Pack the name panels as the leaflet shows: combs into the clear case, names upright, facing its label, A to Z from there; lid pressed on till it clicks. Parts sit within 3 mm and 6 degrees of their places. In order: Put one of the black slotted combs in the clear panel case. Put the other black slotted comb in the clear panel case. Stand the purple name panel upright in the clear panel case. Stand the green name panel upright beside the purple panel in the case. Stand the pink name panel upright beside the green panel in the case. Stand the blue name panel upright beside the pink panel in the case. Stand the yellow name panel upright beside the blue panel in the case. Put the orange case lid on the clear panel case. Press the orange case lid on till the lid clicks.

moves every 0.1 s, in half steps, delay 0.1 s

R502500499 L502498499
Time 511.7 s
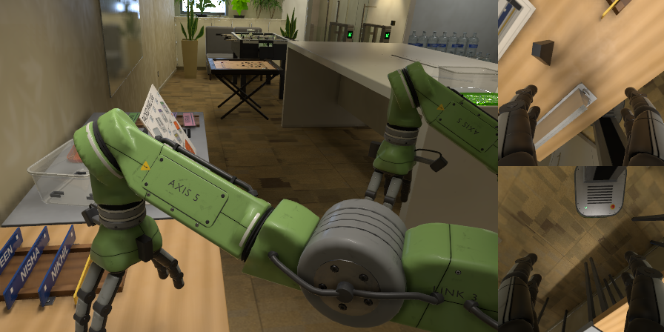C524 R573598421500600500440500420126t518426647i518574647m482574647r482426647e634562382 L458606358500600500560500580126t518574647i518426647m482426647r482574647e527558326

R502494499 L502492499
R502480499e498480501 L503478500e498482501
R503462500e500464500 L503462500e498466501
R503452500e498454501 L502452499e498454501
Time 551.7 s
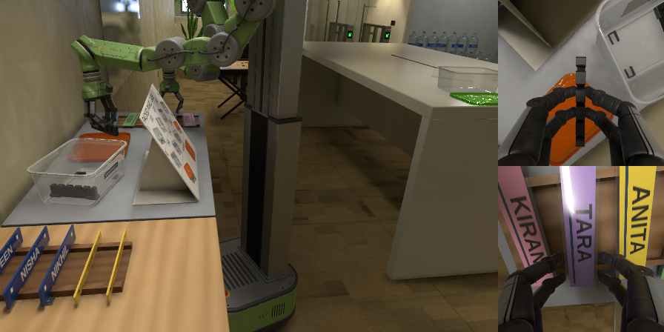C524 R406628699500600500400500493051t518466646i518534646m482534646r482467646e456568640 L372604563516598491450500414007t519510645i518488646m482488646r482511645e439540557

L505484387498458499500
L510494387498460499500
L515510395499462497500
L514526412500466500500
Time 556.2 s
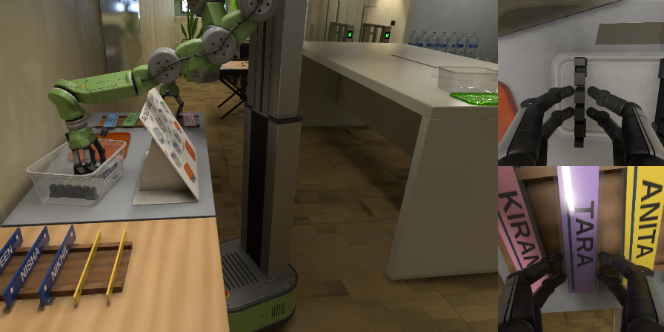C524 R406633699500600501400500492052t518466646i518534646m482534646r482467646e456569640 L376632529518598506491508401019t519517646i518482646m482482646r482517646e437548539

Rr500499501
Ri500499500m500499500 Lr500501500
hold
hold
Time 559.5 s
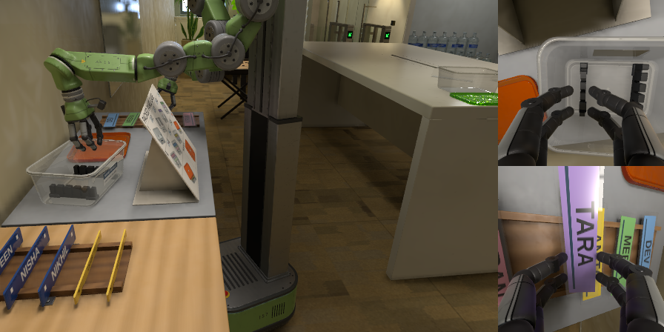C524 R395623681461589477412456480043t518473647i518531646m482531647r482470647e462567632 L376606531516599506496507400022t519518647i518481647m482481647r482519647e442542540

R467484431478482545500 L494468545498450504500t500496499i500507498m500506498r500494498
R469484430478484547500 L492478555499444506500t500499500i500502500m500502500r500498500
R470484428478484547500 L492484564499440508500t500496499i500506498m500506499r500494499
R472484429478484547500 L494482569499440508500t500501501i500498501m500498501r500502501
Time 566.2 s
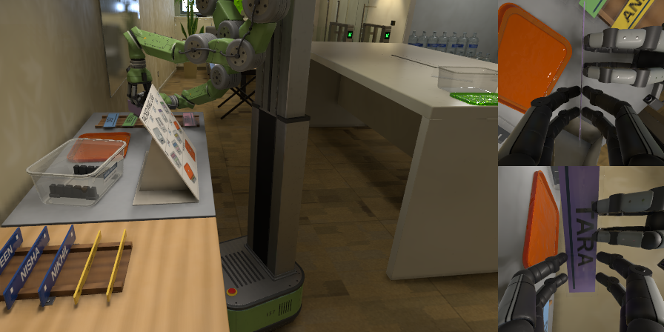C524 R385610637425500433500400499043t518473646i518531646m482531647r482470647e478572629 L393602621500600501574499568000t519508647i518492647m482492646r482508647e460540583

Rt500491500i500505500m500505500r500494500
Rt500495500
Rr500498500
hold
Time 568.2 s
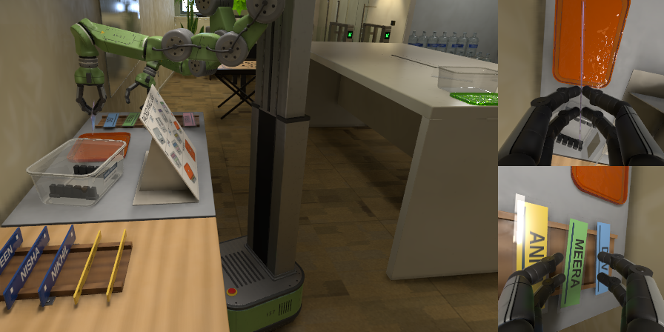C524 R367618683468590471411461478051t518467647i518533647m482534647r482467647e449563655 L363593563494600500596506528000t519508647i518492647m482492646r482508646e444535558

R471510542533522453500 L487498383499518502500
R477512534534522456500 L492498383499518502500
R483518523529518462500 L499498382497520503500
R493528512519512476500 L503498382497520503500
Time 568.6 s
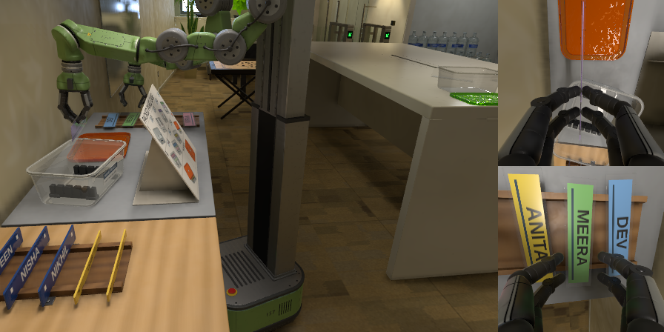C524 R362621692495600496401494487051t518467647i518533647m482534647r482467647e434558659 L361593539493600500599507515000t519508647i518492647m482492646r482508646e442535547

R500534504509506489500 L508498381498520504500
R504530500 L509498382498522504500
R503518499 L513512394498522504500
R505508498 L511530413498520504500
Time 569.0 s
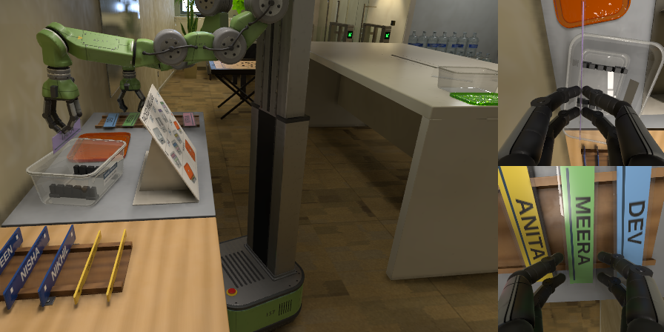C524 R361627692500600500401500489051t518467647i518533647m482534647r482467647e431559659 L362594515491600501600509499000t519508647i518492647m482492646r482508646e442534535

L508554445499514502500
R503500499 L506574476499508502500
L503578497
L504566502
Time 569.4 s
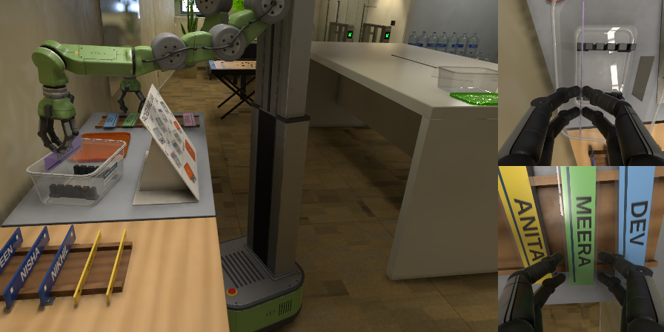C524 R361628692500600500401500489051t518467647i518533647m482534647r482467647e431559659 L363608508491600501599509492000t519508647i518492647m482492646r482508646e442538531

L504538502
Re498498499 Le499512502
L504502500
hold
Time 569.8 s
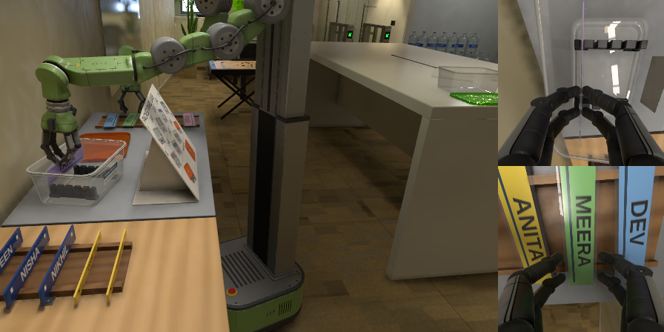C524 R361628692500600500401500489051t518467647i518533647m482534647r482467647e431559659 L363614508490600501599510492000t519508647i518492647m482492646r482508646e442540531

hold
hold
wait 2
R504496500 L506496502
hold
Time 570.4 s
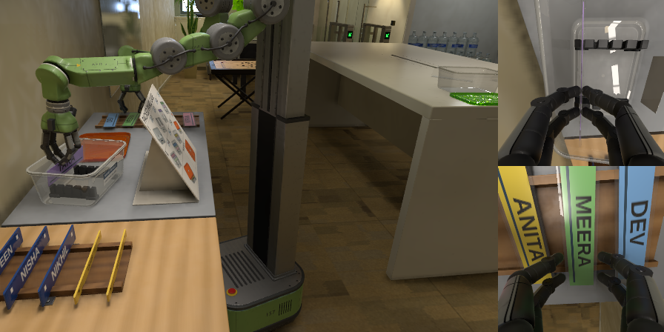C524 R361628692500600500401500489051t518467647i518533647m482534647r482467647e431559659 L362614508490599501599510492000t519508647i518492647m482492646r482508646e442540531

hold
hold
L504500500
L504502500
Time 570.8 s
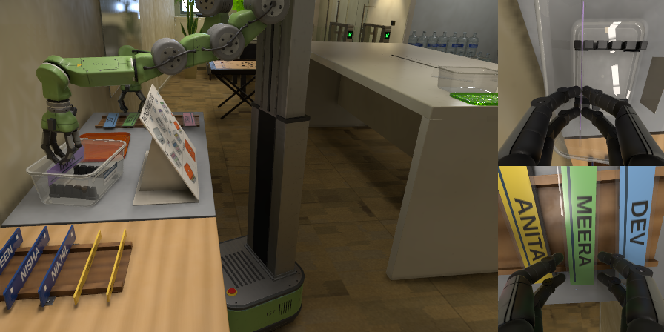C524 R362627693500600500401500489051t518467647i518533647m482534647r482467647e431559659 L363614508490599501599510492000t519508647i518492647m482492646r482508646e442540532

L504506502501500503500
L504508502
L506508501
L504508500
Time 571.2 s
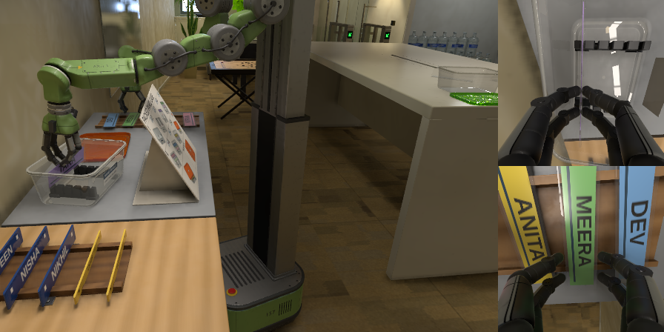C524 R362627693500600500401500489051t518467647i518533647m482534647r482467647e431559659 L363615509489599501599511492000t519508647i518492647m482492646r482508646e443541532

L504510500
L504510500500500504500
L503510499501500509500
L503510499501500509500t500489495i500518491
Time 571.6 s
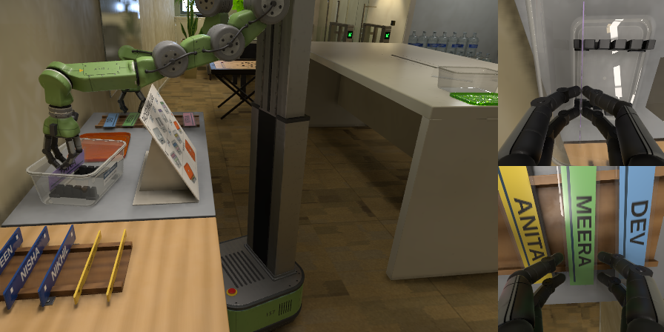C524 R361628693500600500401500489051t518467647i518533647m482534647r482467647e431559659 L362618508486599501599514492000t519508647i518492647m482492646r482508646e444544532

L504508500501500509500
L504510502502500510500
L504514502502500510500
L503516499501500509500
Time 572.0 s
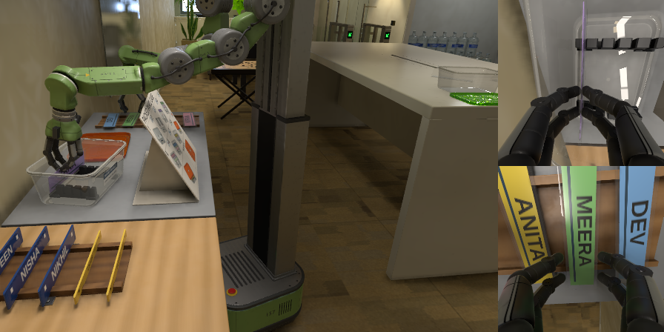C524 R362627693500600500401500489051t518467647i518533647m482534647r482467647e431559659 L362620509480598502598520493000t519508647i518492647m482492646r482508646e447548532

L504516500499500506500
L504510500500500504500
hold
L504502500
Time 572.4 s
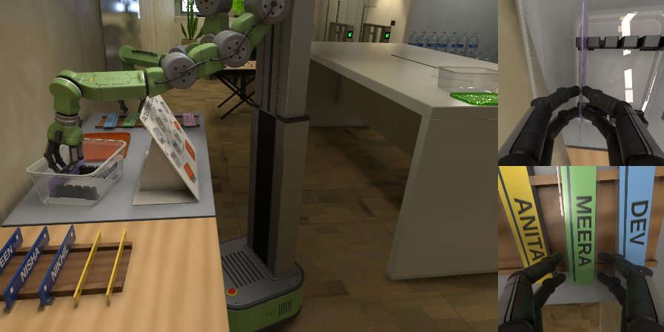C524 R362628693500600500401500489051t518467647i518533647m482534647r482467647e431559659 L362622509477597502597523493000t519507646i518492647m482492646r482507646e449551532

hold
Lt500490496i500518491r500486494
R503502499 Lt500495498i500509496m500508497r500493497
R503506499 Lt500501500i500500501m500500501r500499500
R501508498 Li500499500m500499500r500501500
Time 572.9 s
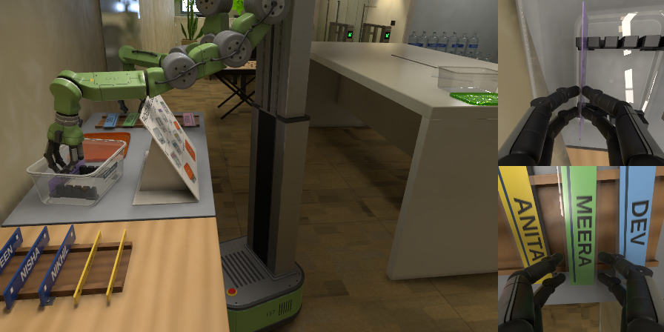C524 R362628693500600500401500489051t518467647i518533647m482534647r482467647e431559659 L362622508477597502597523493001t519508647i518491647m482491647r482508646e449550532

R501508498 Lt500502500i500499500m500499500r500502500
R501510498 Lt500502500i500499499m500499499r500502500
R503512499 Lt500503500i500497499m500497499r500503500
R503510499 Lt500504500i500495499m500495499r500505500
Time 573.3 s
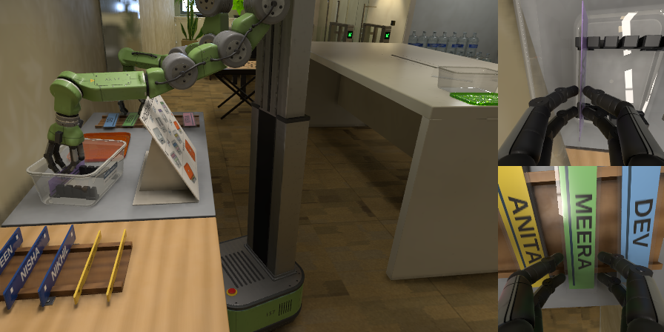C524 R361631692500600500401500489051t518467647i518533647m482534647r482467647e431560659 L362622509477597502597523493006t519511647i518489647m482489647r482510646e449551532

R504508500 Lt500504500i500496500m500497500r500504500
R503508499 Li500498500
R503510499
R503512499
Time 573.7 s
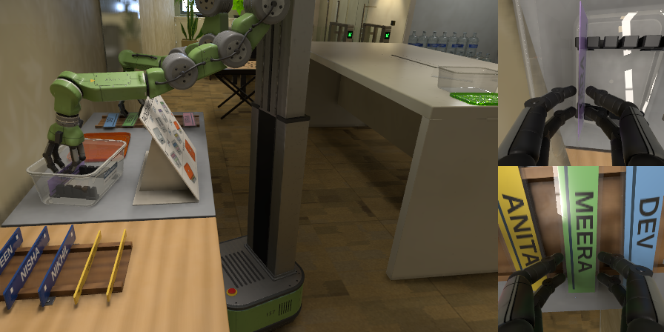C524 R361633692500600500401500489051t518466647i518533647m482534647r482466647e431561659 L362622509477597502597523493013t519515647i518485647m482486647r482514646e449551532

R503514499 L502500501
R503498499 L502498501
Ri500501500
hold
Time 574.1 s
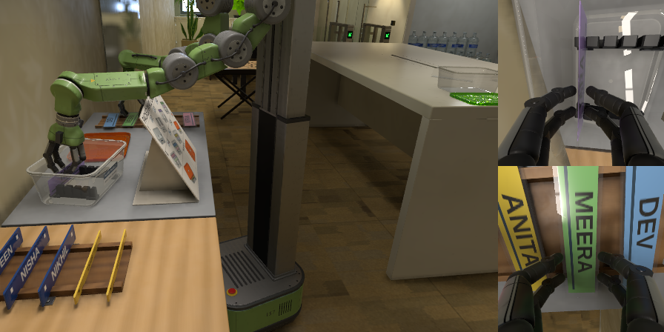C524 R361632692500600500401500489051t518466647i518533647m482534647r482466647e431561659 L362622509477597502597523493013t519515647i518485647m482486647r482514646e449551532

hold
hold
Rt500501499
R504500500t500504500i500497500m500497500r500504500
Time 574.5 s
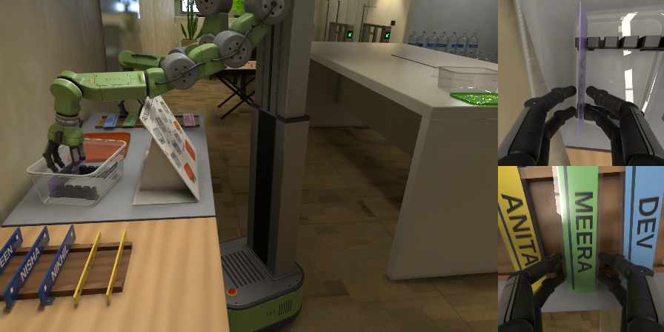C524 R361632692500600500401500489051t518467646i518534647m482534647r482466647e431561659 L362622509477597502597523493013t519515647i518485647m482486647r482514646e449551532

Rt500505500i500495500m500495500r500505500
Rt500505500r500505500
R503502499t500505500i500495500m500495500r500505500
Rt500505500i500495500m500495500r500505500
Rt500505500i500500499m500499500r500505500
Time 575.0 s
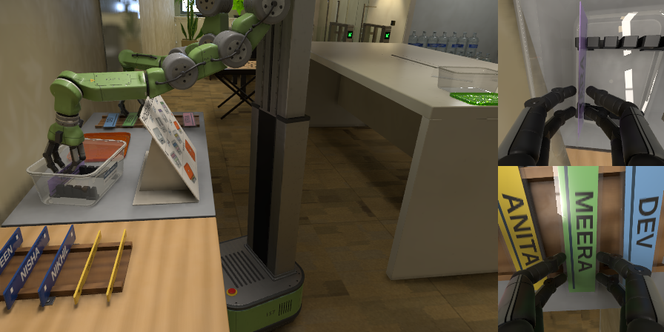C524 R361632693500600500401500489043t518472647i518531647m482531647r482469647e431560659 L362622509477597502597523493013t519515647i518485647m482486647r482514646e449551532

Rt500504499i500495499m500495499r500505499
R504504500500500500500t500510497i500485496m500485496r500514496
R503504499t500516495i500476493m500476493r500523493
Rt500517494i500474492m500474492r500525492
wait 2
R503502499
R503492499
R503484499
R503484499
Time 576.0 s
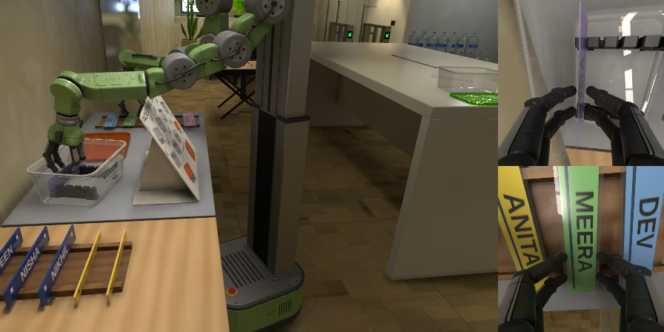C524 R361631693500600500401500489042t518473647i518531647m482531647r482470647e431560659 L362622509477597502597523493013t519515647i518485647m482486647r482514646e449551532

hold
hold
R503496499
hold
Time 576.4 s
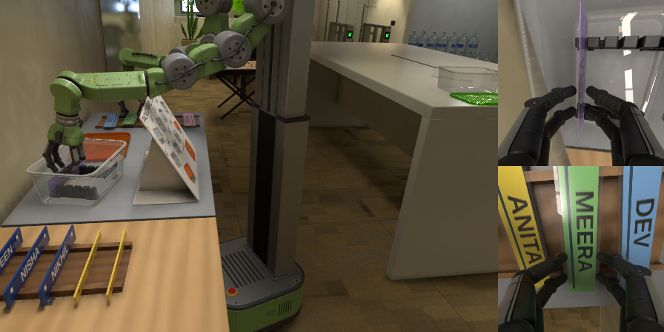C524 R361630692500600500401500489042t518473647i518531647m482531647r482470647e431560659 L362622509477597502597523493013t519515647i518485647m482486647r482514646e449551532

hold
R501494494496498505500 L503490499499500497500
R498486484491492511500 L501476498501500494500
R497480472483486519500 L501450498500500489500
R493476460477482527500 L504424500497500486500m500499500r500501500
